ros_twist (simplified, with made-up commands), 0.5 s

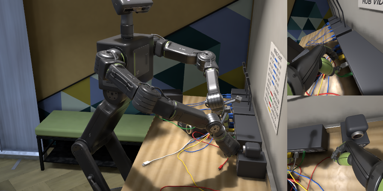R 568 -69 54, -30 63 -72, 92 -2 -40, 0, tips 10 47 124, 22 48 123, 7 44 68, -10 41 61, -22 40 55. L 514 117 80, 26 16 -95, 31 -95 -7, 26, tips 15 -27 124, 24 -67 125, 6 -69 125, -10 -40 63, -22 -40 58. Base. Camera 845 -1393 794, -44 83 -35, 89 46 0

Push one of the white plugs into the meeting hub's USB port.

right_twist: {linear: {x: 0.000, y: 0.000, z: 0.000}, angular: {x: 0.00, y: 0.00, z: 0.00}}
right_gripper: {position: 0.000}
right_thumb: {thumb_x: 0.000, thumb_y: 0.000, thumb_z: 0.000}
right_index: {index_x: 0.000, index_y: -0.001, index_z: -0.001}
right_middle: {middle_x: 0.000, middle_y: 0.000, middle_z: 0.000}
right_ring: {ring_x: 0.000, ring_y: 0.000, ring_z: 0.000}
right_little: {little_x: 0.000, little_y: 0.000, little_z: 0.000}
left_twist: {linear: {x: -0.007, y: -0.003, z: 0.004}, angular: {x: 0.00, y: 0.00, z: 0.00}}
left_gripper: {position: 0.024}
left_thumb: {thumb_x: 0.000, thumb_y: 0.000, thumb_z: 0.000}
left_index: {index_x: 0.000, index_y: 0.000, index_z: 0.000}
left_middle: {middle_x: 0.000, middle_y: 0.000, middle_z: 0.000}
left_ring: {ring_x: 0.000, ring_y: 0.000, ring_z: 0.005}
left_little: {little_x: 0.001, little_y: 0.002, little_z: 0.003}
cmd_vel: {linear: {x: 0.000, y: 0.000}, angular: {z: 0.000}}
